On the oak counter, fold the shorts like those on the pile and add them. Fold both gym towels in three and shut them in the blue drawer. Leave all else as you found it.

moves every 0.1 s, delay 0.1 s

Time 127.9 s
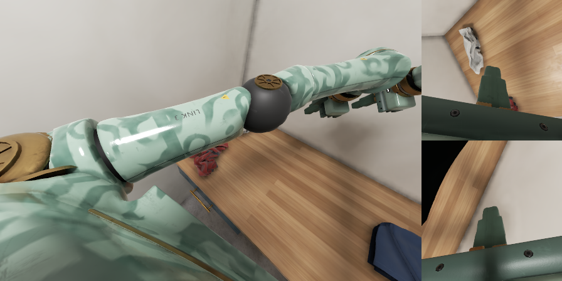C548 R631575359501585552500448585000e595536270 L591577360501586551500551414000e522534305 E534549

B511491574
B510491574
B510492571
B509493564
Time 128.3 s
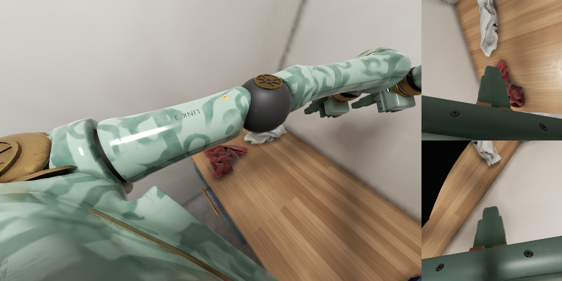C548 R630575359501585552500448585000e595536270 L591577360501586551500551414000e522534305 E534549

B508494555
B506495543
B504496529
B501498514
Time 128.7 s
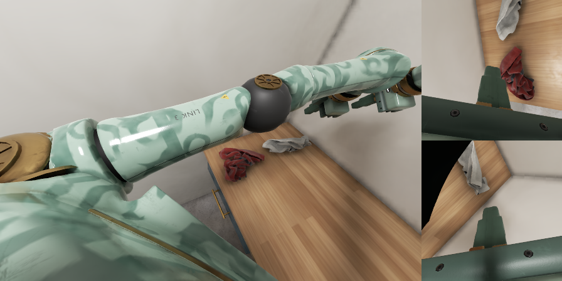C548 R631575359502585552500448585000e595536267 L591577360501586551500551414000e523534304 E534549

hold
hold
hold
hold
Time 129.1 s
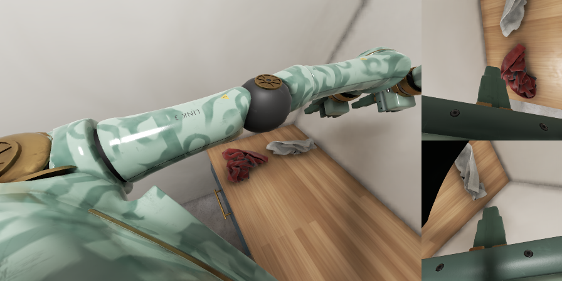C548 R631575359502585552500448585000e596536267 L591577360501586551500551414000e523534304 E534549

hold
R500502499 L500502499
R499507499e502513500 L499507499e498510506
R499515500e504524500 L500515500e496519513
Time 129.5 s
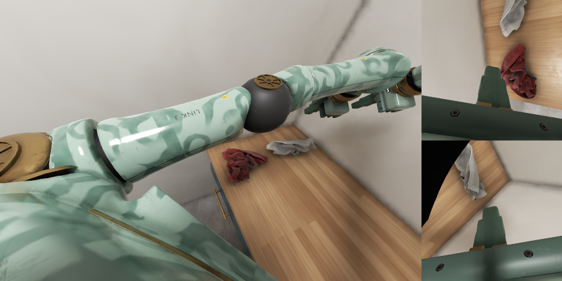C548 R631576359502585552500448585000e596536267 L591578360501586551500551414000e523534304 E534549

R500523501e505533500 L500521501e495527515
R501525501e505535500 L500525502e496530513
R500524499e505533500 L499523500e497529511
R499517499500500500500e504526500 L499517499e498523509
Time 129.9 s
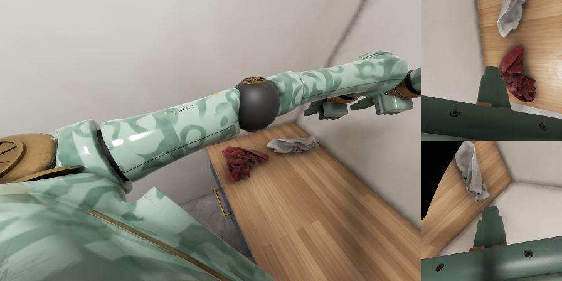C548 R630578358501585552500448585000e597544265 L590580359501586551500551414000e520540309 E534549

R499515499e504524501 L499515499e499521508
R500516499e504526501 L500517500e499522507
R500519500e504528501 L500519500e499525508
R500520500e504528501 L500519500e499526508
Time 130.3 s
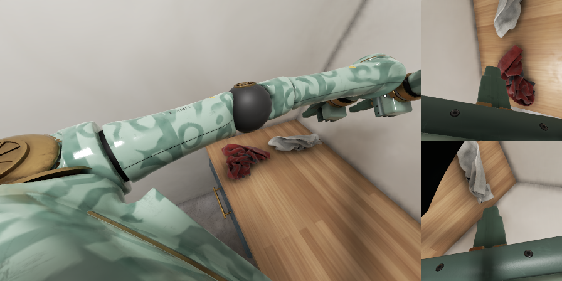C548 R629578356502585552500448585000e598548264 L589580357501586551500551414000e519542311 E534549

R499518500e504528501 L499518500e499527508
R499518499e504528501 L499519500e500527507
R499519499e504527501 L499518499e500527506
R500518500e504525502 L500517500e500525506
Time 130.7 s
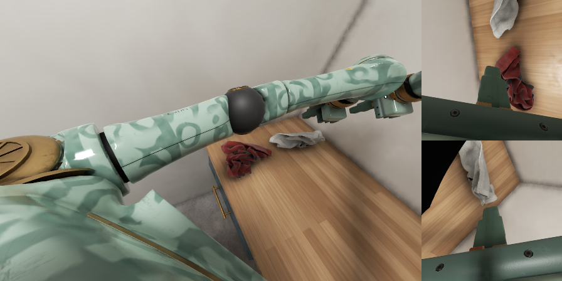C548 R628578355501585552500448585000e598552263 L588580355501586551500551414000e517545312 E534549

R500517500e504526502 L500517500e501526507
R499519499e504530502 L499520500e501530506
R499518499e504529502 L499519499e501530505
R500517499e504527502 L499517499e502529505
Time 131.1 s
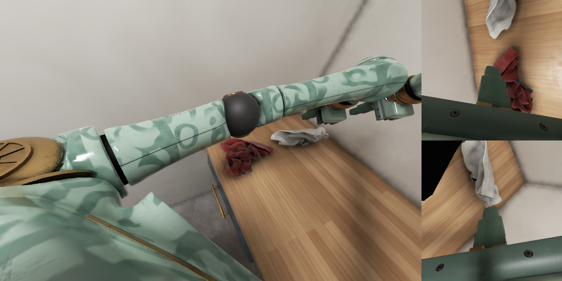C548 R626578353502585552500448585000e598555261 L586580353501586551500551414000e516549312 E534549

R499515499e505526502 L499514499e502529504
R499511499e505524503 L499511500e504529503
R499505499 Le504520498
hold
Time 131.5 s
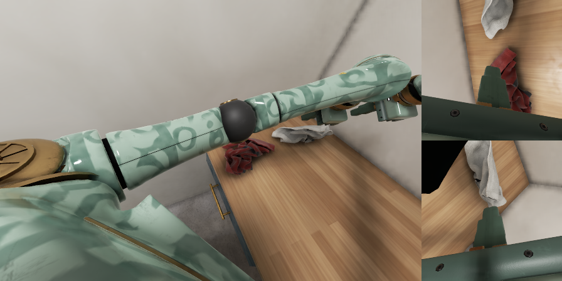C548 R625576350502585552500448585000e598556259 L585578351501586551499551414000e515550311 E534549

hold
hold
hold
R499501499500500500540 L498501501500499500540
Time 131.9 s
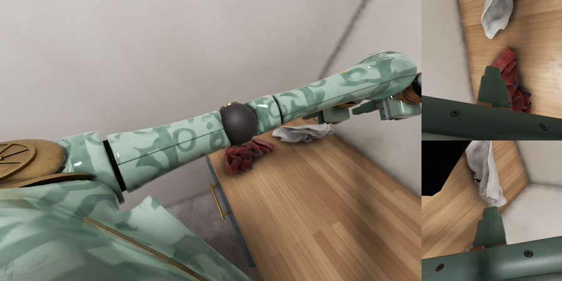C548 R624575350502585552500448585000e598556260 L585577350501586551499551414000e516551310 E534549

R495504494501499499540 L489502503497498498540
R490508489501499498533 L478503506494497496540
R486511487501499497500 L470505510492495495514
R484513486501499497500 L467506511491494495500
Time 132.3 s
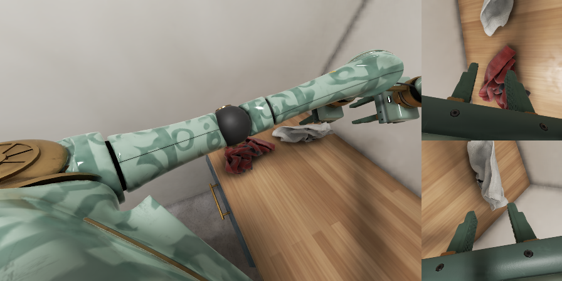C548 R622577347503585553498447585045e599564256 L579578352503589546504546411044e510559315 E534549

R482516485501498497500 L465509511490494495500
R480519485501498496500 L462511511488493495500e474524514
R478522486501498496500 L458514512487492494500e463520523
R475525488501498496500 L455516512487491493500e451514531
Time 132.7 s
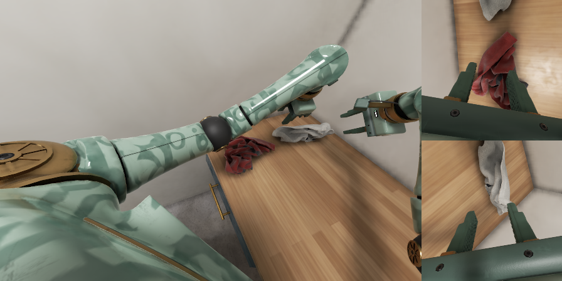C548 R615583342506584555494446584045e598573251 L566581356506594534514533407044e503567319 E534549

R472528492502497497500 L453519510486491494500e443508534
R470529495502496498500 L453520507486490496500e441502531
R470531498503495502500 L454524506488490500500e444497526
R469532501503495505500 L456526506491490503500e449493521
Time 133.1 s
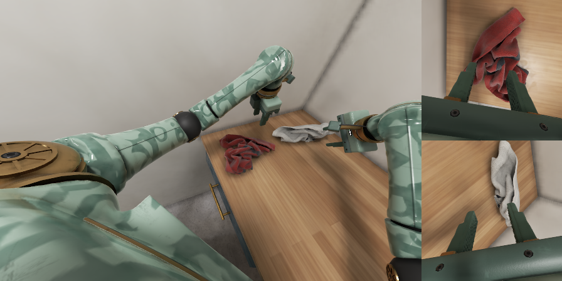C548 R604594338507582557488444582045e594586245 L547589361511598518528514405044e481571331 E534549

R471531502503495506500 L460528505492490504500e457495513
R472530503503495506500 L463529505493490504500
R475527505503495505500 L468528503494491504500
R477526506502496504500 L472527502494493504500
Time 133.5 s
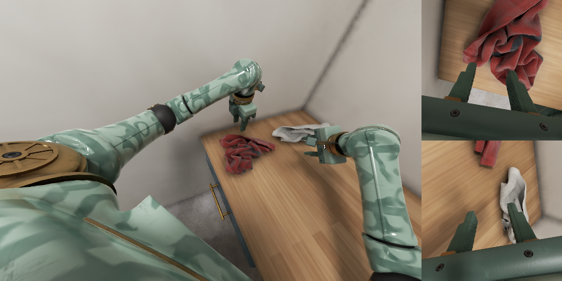C548 R592607339497579561486439578045e589594240 L530601363505600508542505409044e462571337 E534549

R480523506502496504500 L476524501495494503500
R482520506502497504500 L479520501496494502500
R489512503 L487512500
R496504501 L495504500
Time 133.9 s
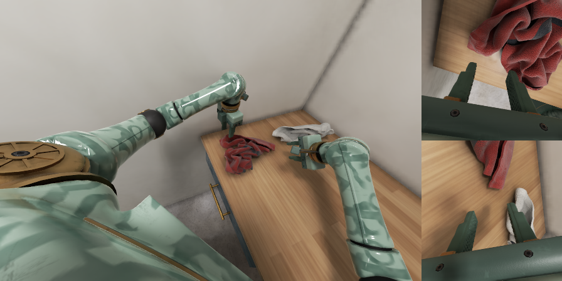C548 R583617341489577563486436576045e584597238 L520611364501600501550500414044e454575336 E534549

hold
hold
hold
hold
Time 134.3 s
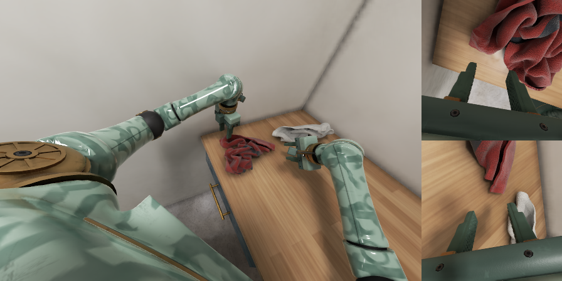C548 R582619342488577563486436575045e584598238 L519613364501600500551500414044e453575336 E534549

R501502500502498500495 L500501503501497499507
R502504500503496501500 L500503507503493497500
R502507501504495501500 L500505509504490496500
R501507502505494501500 L500506510505489495500e495512494
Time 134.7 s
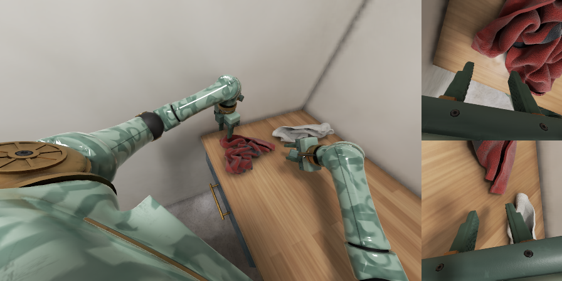C548 R582620342485574565483433572040e585598237 L519614367504600504558501419051e452577335 E534549

R500510502506493502500 L500508512506488494500e494514492
R500511503506492502500 L500511512507487493500
R500512505507492502500 L500513511507486493500
R498513506507493502500 L500514510506486493500
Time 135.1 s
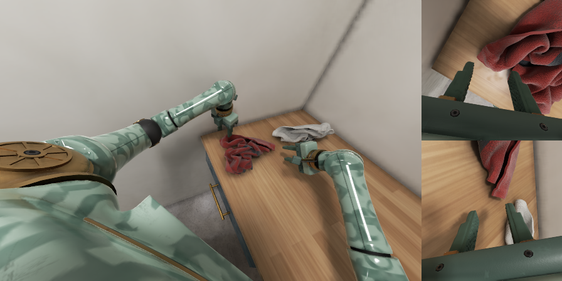C548 R582625344475568569477426564040e585599235 L519618372512598514572501431051e450582331 E534549

R497513507505495501500 L500513508505489495500
R496512509503497501500 L499513506503494497500
R495510513501498500500 L499513504502498498500
R494508514 L499511503501499499500
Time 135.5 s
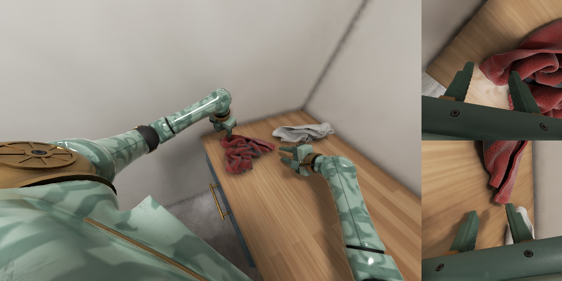C548 R581630347470564571476423559040e584598237 L519623374515597520579500439051e448585329 E534549

R496504509 L499507501
hold
R500499500
hold
